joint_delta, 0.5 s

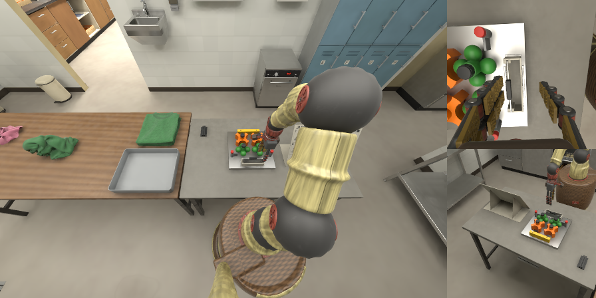R joints 33 -4 39 111 0 34 77, 381 -226 978, 0 0 -100, -93 36 0, 59. Torso joints 260. Base. Camera 40 164 1739, 51 -20 -84, -37 -93 0

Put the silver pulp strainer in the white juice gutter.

R641446492551494515364531 B500500500
